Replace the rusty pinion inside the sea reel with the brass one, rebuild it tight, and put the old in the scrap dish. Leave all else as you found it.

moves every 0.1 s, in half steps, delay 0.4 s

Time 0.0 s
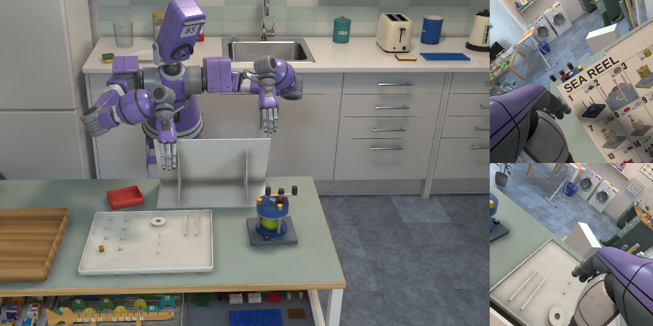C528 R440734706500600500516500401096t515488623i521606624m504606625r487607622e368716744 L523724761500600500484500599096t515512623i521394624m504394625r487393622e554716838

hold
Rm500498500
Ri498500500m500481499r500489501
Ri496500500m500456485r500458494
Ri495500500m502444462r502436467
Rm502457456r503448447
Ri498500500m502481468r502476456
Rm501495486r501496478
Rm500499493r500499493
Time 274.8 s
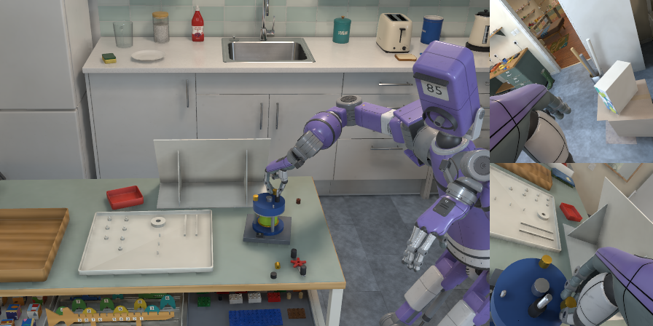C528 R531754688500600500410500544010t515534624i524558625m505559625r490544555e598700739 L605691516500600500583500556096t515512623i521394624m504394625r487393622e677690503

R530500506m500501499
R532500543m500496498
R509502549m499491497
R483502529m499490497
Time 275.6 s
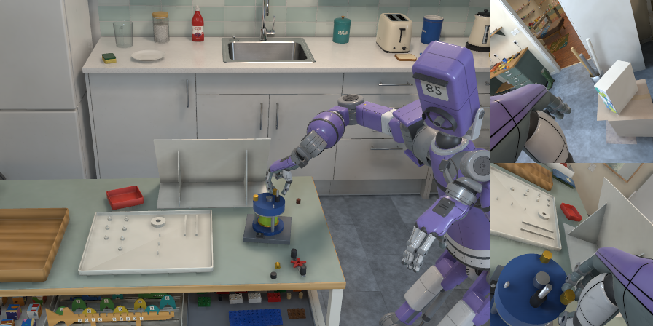C528 R534754689500600500410499543024t515529624i526570626m505566624r490544555e600699740 L605691516500600500583500556096t515512623i521394624m504394625r487393622e678690503

R538500514i500502501m501502501r500499505
R536500549r500499505
R510504552t500499500i500501500m499493498r500498504
R482504527m499492498
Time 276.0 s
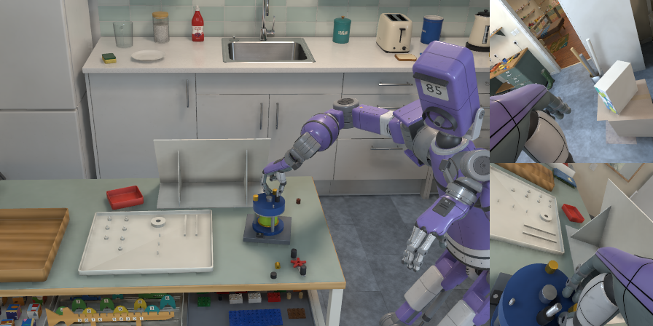C528 R530754684500600500410500544020t515529624i524563625m505564624r490543556e595702736 L605691516500600500583500556096t515512623i521394624m504394625r487393622e678690503

R467502490i498494498m500498499
R471500461
R496500455i499500500m500501500r500500501
R522500471r500500502
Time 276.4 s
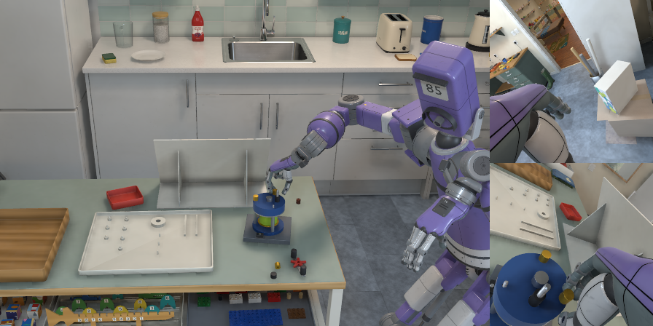C528 R534754689499600500410499543025t515529624i525571627m506567626r490541563e601699740 L605691516500600500583500556096t515512623i521394624m504394625r487393622e677690503

R536500513
R534500548i501500500m500499500
R510502552m499493498
R483502529m499492498
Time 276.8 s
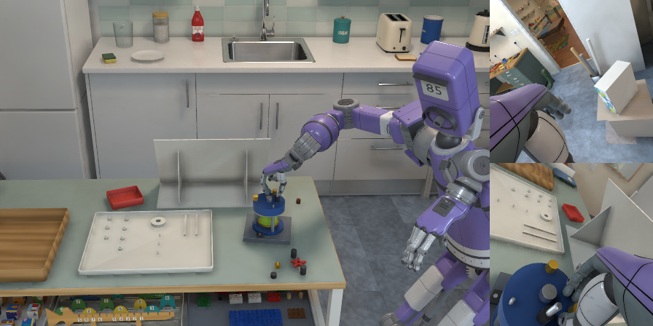C528 R530754684500600500410500544022t515528624i523565625m506565625r490540564e595702736 L605691516500600500583500556096t515512623i521394624m504394625r487393622e678690503

R468502488i498494499m500498499e473504482
R471502459i499498500m500500501
R495500453
R521500472i500501500
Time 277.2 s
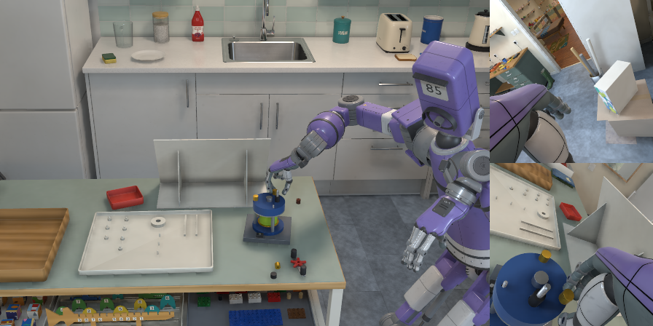C528 R534754688499600500410499543027t515528624i525571626m507569626r490540566e601700740 L604691516500600500583500556096t515512623i521394624m504394625r487393622e677690503

R536500513
R533500550m500499499
R512502553
R482502527m499493497
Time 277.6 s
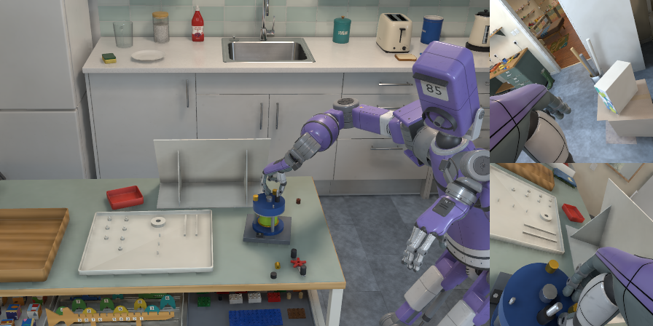C528 R530754684500600500410500544023t515528624i523565625m506566626r490540566e595701736 L605691516500600500583500556096t515512623i521394624m504394625r487393622e678690503

R468502488i499494499m500499499
R471502459i500498500
R496500455m500501501
R521500472
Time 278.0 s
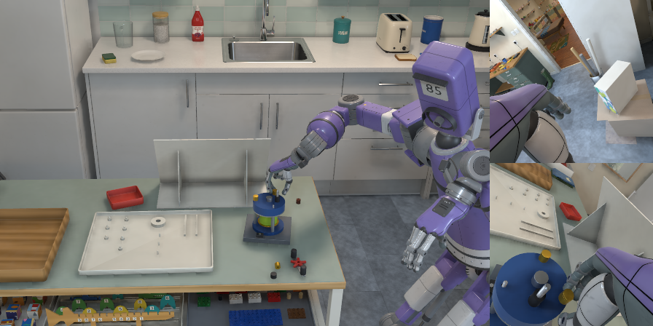C528 R534754689500600500410499543026t515528624i525570626m506567626r490540566e601699740 L605691516500600500583500556096t515512623i521394624m504394625r487393622e677690503

R536500513
R534500548
R510502552m499493498
R483502529m499492497
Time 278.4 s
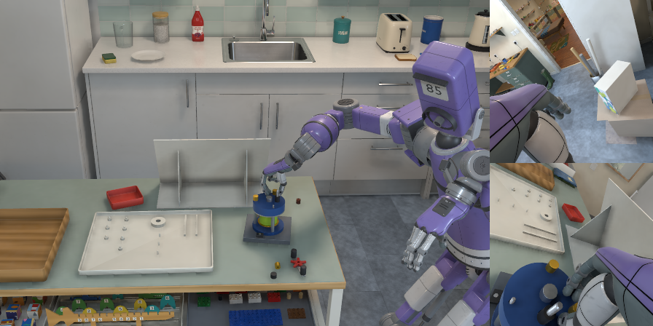C528 R530755684500600500410500544023t515528624i524565625m506566625r490540566e595702736 L605691516500600500583500556096t515512623i521394624m504394625r487393622e678690503

R468502488m500498499
R470502458e457510470
R496500455m500501501
R522498471
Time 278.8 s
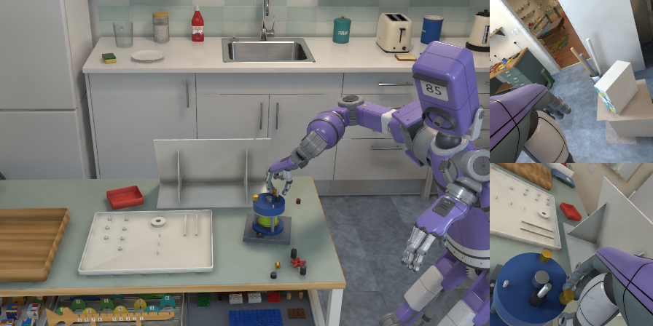C528 R534754689500600500410499543026t515528624i525570626m506567626r490540566e601700740 L605691516500600500583500556096t515512623i521394624m504394625r487393622e677690503

R536500513
R533502550
R510504552m499493498
R485502530m500492497
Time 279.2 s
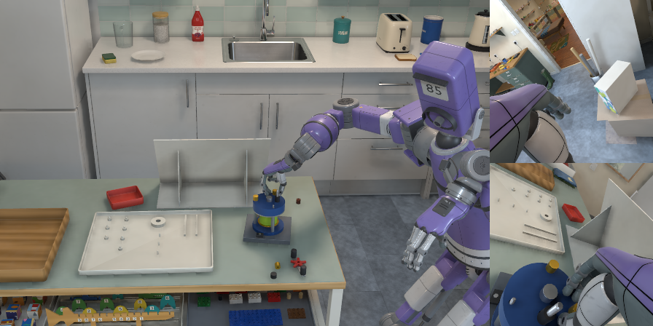C528 R530755684500600500410500544023t515528624i524565625m506565625r490540566e595701736 L605691516500600500583500556096t515512623i521394624m504394625r487393622e678690503

R478500500i498494499m500498499
R487496482
R497498483i499500500m500501501
R501498494i500501500
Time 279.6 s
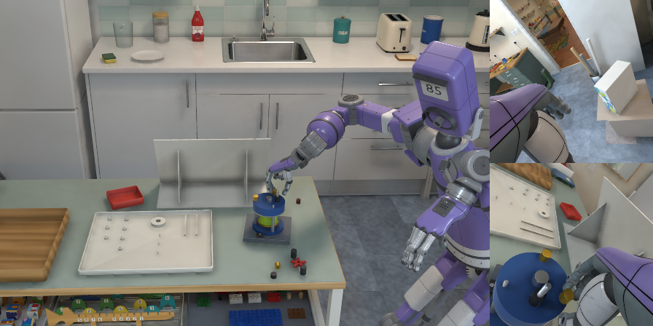C528 R534754688499600500410499543027t515528624i526571626m506568626r490540566e601699740 L605691516500600500583500556096t515512623i521394624m504394625r487393622e677690503

hold
hold
R492502494
R488502485
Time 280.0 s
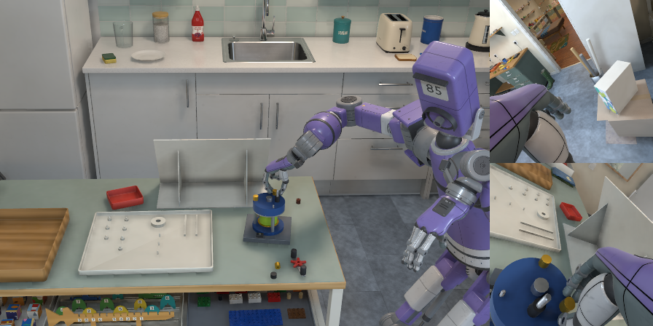C528 R531754688500600500410500544022t515528624i523565625m506565625r490540566e598700739 L605691516500600500583500556096t515512623i521394624m504394625r487393622e678690503

R498500472
R516500472
R530500506
R531502545
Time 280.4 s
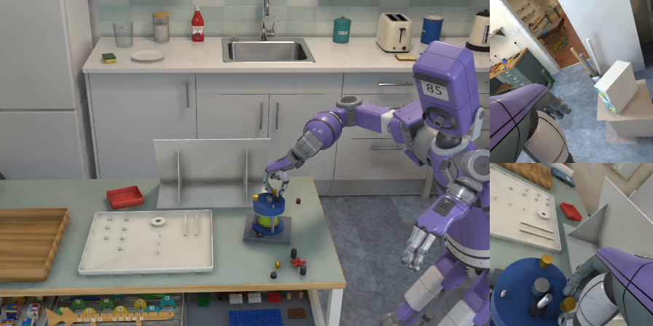C528 R531754687500600500410500544023t515528624i523566625m506565626r490540566e598700738 L605691516500600500583500556096t515512623i521394624m504394625r487393622e678690503

R509502549m499493498
R481502529m499492497
R468502488i499495499m500499499
R471502459
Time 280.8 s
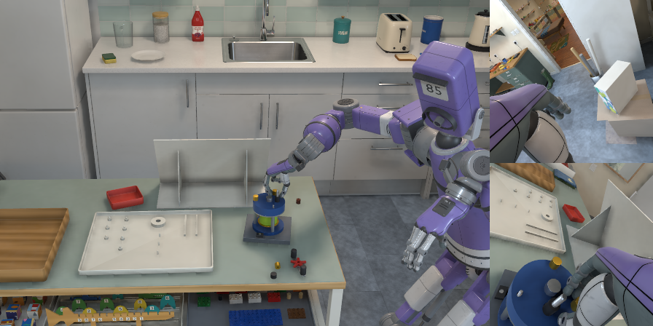C528 R532754683500600500410500544025t515528624i523566625m507570627r490540566e597701737 L605691516500600500583500556096t515512623i521394624m504394625r487393622e678690503

R496500453
R521498472
R536500513
R533502550
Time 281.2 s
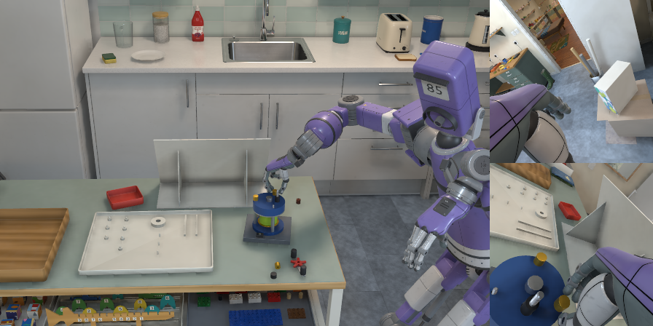C528 R531754689500600500410500544022t515528624i523566625m506564625r490540566e599700739 L605691516500600500583500556096t515512623i521394624m504394625r487393622e678690503

R509504554
R481502529m499493498
R468502488m500498500e473504482
R471500459m500500501
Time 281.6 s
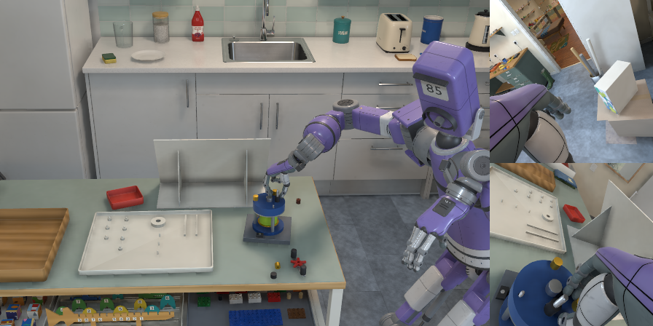C528 R533754683499600500410499543026t515528624i523565625m508571626r490540566e596702737 L605691516500600500583500556096t515512623i521394624m504394625r487393622e678690503

R496500455
R522500471m500501500
R537500512
R534500548
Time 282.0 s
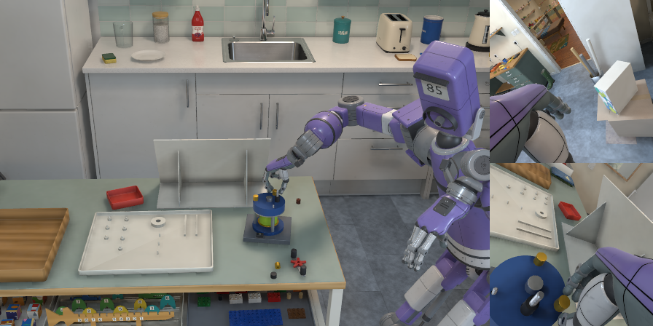C528 R532754690500600500410500544023t515528624i524566625m506565625r490540566e599700739 L605691516500600500583500556096t515512623i521394624m504394625r487393622e678690503

R510502552m499493498
R481502529m499492498
R467502490m500498499
R471500461m500501500
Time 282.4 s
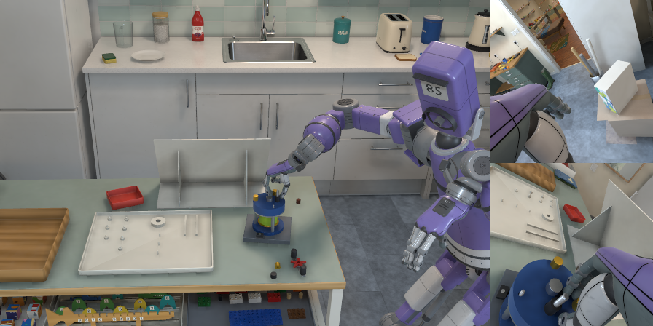C528 R533754684499600500410499543026t515528624i523565625m508572627r490540566e596701737 L605691516500600500583500556096t515512623i521394624m504394625r487393622e678690503

R496500455
R522500471
R536500513
R534500548m500499500
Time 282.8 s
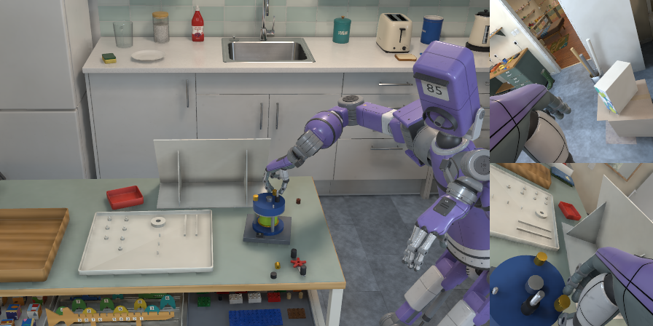C528 R531755689500600500410500544022t515528624i524566625m506565625r490540566e599700739 L605691516500600500583500556096t515512623i521394624m504394625r487393622e678690503

R509502554m499493499
R481502529m499492498
R468502488m499498499
R471500459e459510470
